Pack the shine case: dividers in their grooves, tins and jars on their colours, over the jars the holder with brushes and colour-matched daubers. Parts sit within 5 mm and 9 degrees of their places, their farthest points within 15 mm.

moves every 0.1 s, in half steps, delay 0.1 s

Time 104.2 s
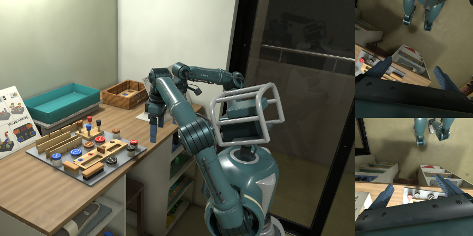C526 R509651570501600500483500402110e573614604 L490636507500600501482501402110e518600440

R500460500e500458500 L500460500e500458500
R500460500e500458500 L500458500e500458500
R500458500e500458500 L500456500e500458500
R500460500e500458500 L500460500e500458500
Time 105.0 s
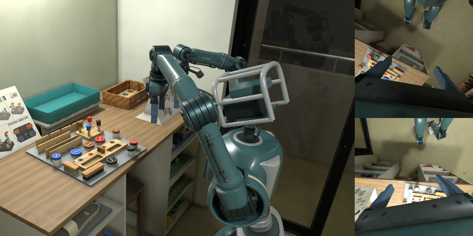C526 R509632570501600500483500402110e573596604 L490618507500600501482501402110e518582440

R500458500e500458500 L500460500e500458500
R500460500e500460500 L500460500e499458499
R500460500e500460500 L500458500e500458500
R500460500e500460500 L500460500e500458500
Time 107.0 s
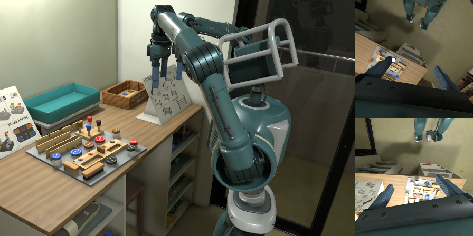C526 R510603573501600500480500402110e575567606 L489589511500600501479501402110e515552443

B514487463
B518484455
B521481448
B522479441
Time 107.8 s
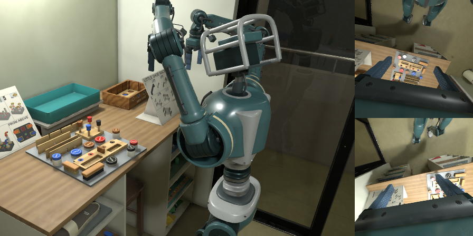C526 R529604612500600500449500414110e601567621 L488589561500600501448501415110e491552488

B530470419
B531469417
B531469416
B531469417
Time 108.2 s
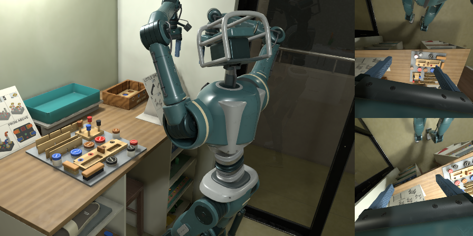C526 R550604635500600499429500429110e622568627 L498589596501600500429501430110e483552524

B530470418
B529471420
B528472424
B527474428
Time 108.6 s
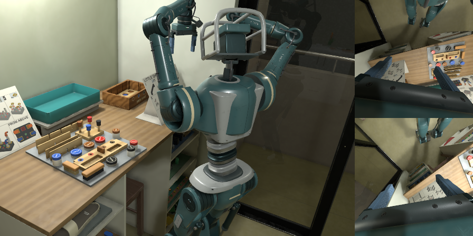C526 R576604652500600499415500448110e644568627 L516589626501600500414501449110e484552560

B525476433
B523478439
B521480445
B519483452
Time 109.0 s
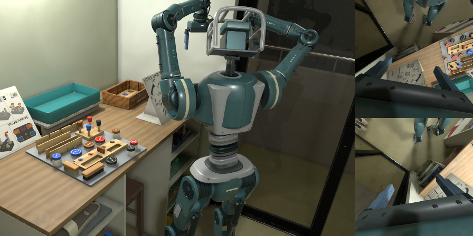C526 R598604661500600499406500465110e660568624 L535589646501600500406501465110e491552587

B515486460
B512489469
B509492478
B506495487
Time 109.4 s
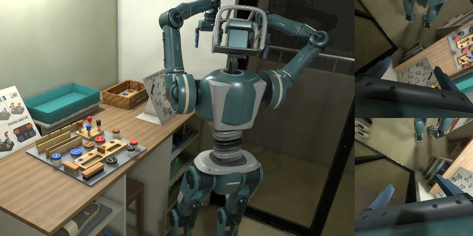C526 R610604664500600499403500474110e669567621 L546589655501600500403501475110e496552601

B502498494
hold
hold
hold
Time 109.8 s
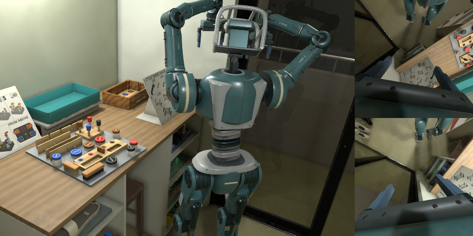C526 R611603664500600499403500475110e670567620 L547589656501600500403501476110e497552603

hold
hold
hold
hold
B505499500
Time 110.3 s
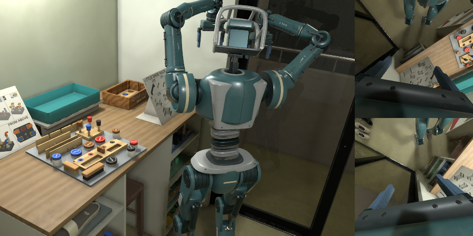C526 R612604664500600499403500475110e670567620 L547589656501600500403501476110e497552603

B516495500
B532490500
B545487500
B552485500
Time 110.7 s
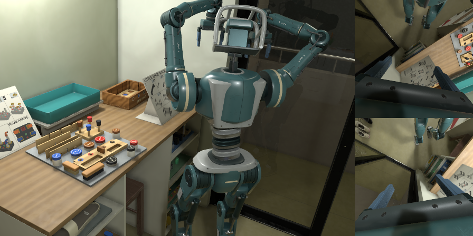C526 R612603672500600500403500475110e670567632 L547589664501600501403501476110e497552615

B552485500
B545487500
B533490500
B518495500
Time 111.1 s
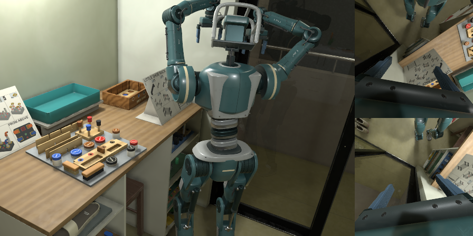C526 R613604696500600499403500475110e671567652 L548590688501600500403501476110e498552635

hold
hold
hold
hold
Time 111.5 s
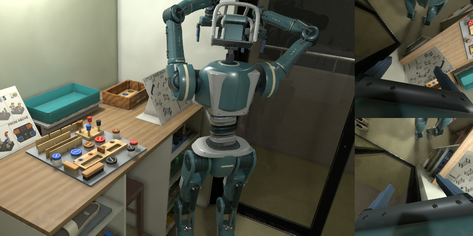C526 R613603697500600499403500475110e671567654 L548589689501600500403501476110e498552636

hold
hold
hold
hold
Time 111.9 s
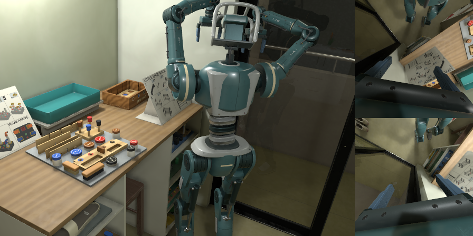C526 R613604698500600499403500475110e671567654 L548589690501600500403501476110e498552636

hold
hold
Le491506511
Le480518526
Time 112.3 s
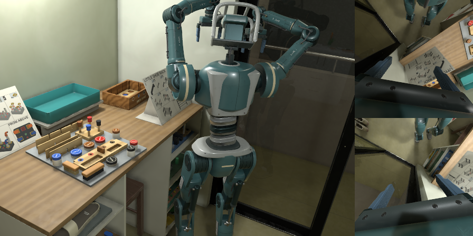C526 R613604698500600499403500475110e671567654 L548589690501600500403501476110e497553637

Le474526537
L500500500e475530541
Le477532543
L503500500e482534543
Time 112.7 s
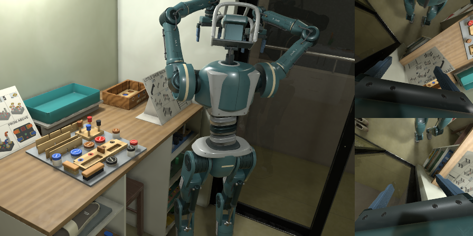C526 R613604698500600499403500475110e671567654 L548589690501600500403501476110e492559645

Le485536543
Le490538542
Le491538538
hold
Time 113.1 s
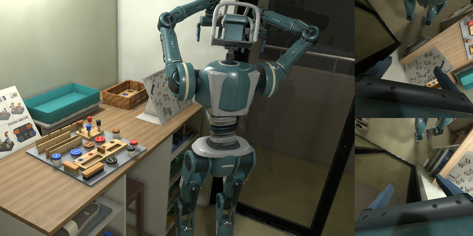C526 R613604698500600499403500475110e671567654 L548589690501600500403501475110e490567654

hold
hold
L496488504500498500460
L485478511499494499460e505486485
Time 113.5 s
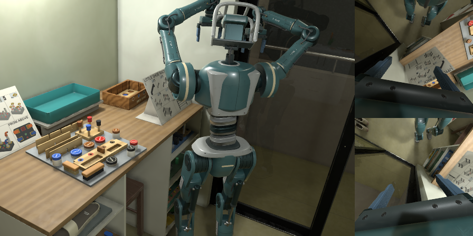C526 R613604698500600499403500475110e671567654 L548589690501600500403501475110e490567655

L466478525493484495460e501480477
L447484540490476492460e495486483
L434494549486470491460e487502498
L430504551486468491463e484510506
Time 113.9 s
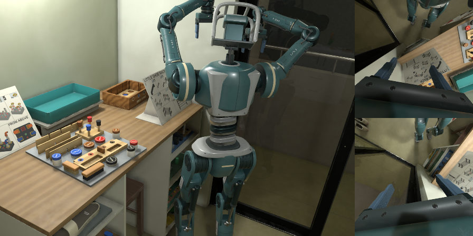C526 R613603698500600499403500475110e671567654 L540585696505600495407503463076e489565652

L431512546486466491500e486510505
L434516541485466489500e487510501
L436518534486466488500e482510501
L436518531486466488500e481510503
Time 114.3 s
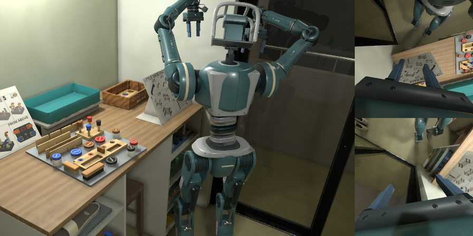C526 R613604698500600499403500475110e671567654 L525588706516598486420504441043e486567653

L438520527485466489500e481512503
L441524521485466489500e479514503
L441524516486466488500
L443524511486466488500
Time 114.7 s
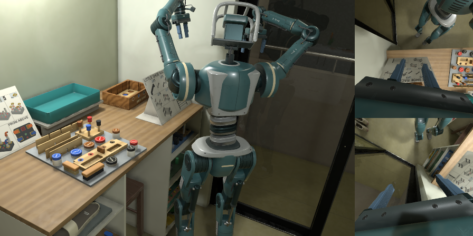C526 R613604698500600499403500475110e671567654 L512592711528594481438503422043e481570654

L446524509486468488500
L449526506486468488500
L449526503486466488500
L450528499486466488500
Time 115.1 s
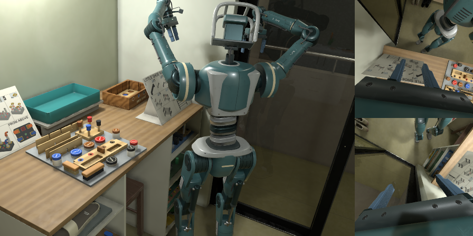C526 R613604698500600499403500475110e671567654 L501597713541589481459499409043e472576653

L452528498486466488500
L453528496488468487500e459516478
L456528497488468487500
L458528495488466487500
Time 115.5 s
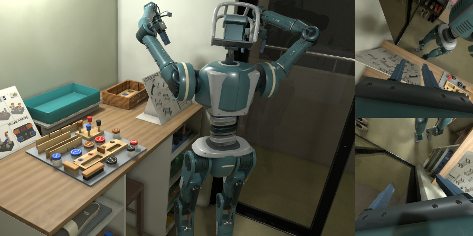C526 R613604698500600499403500475110e671568654 L490603712554582484482493402043e463580649

L459530494486466488500
L461530492488466490500
L465532494489466488500
L466532496489466488500
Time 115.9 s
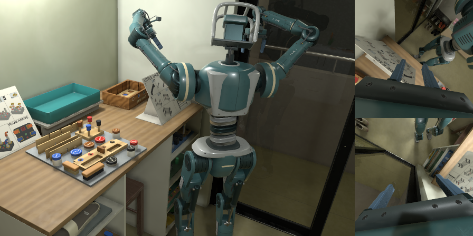C526 R613604698500600499403500475110e671567654 L482610711565576492506484401043e453584642

L466532496488464490500e459530464
L469532496488464490500
L472534496489466488500
L475534496491466490500e465532462
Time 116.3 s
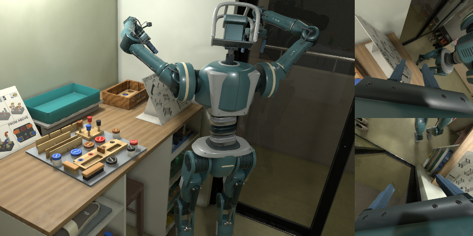C526 R613604698500600499403500475110e671567654 L475617710572570503529474408043e445590634

L476536497489464491500e468532459
L476536497489464491500e472528460
L480538499489464491500e475528461
L483540499490466492500
